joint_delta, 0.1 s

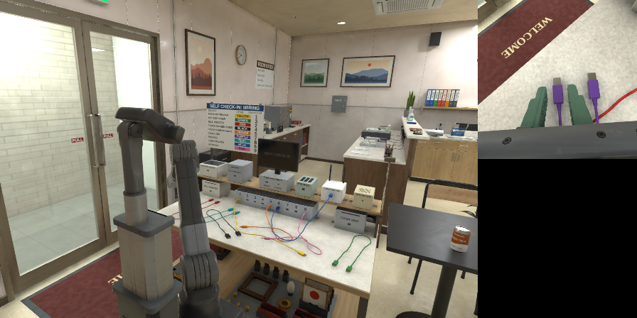R joints -53 39 79 -4 22 6, 520 494 43, 40 49 -77, 77 -64 0, 26. Torso joints 331. Base. Camera -555 -516 656, 83 50 -24, 51 -86 2

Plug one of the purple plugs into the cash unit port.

R501520499503479494500 B500500500
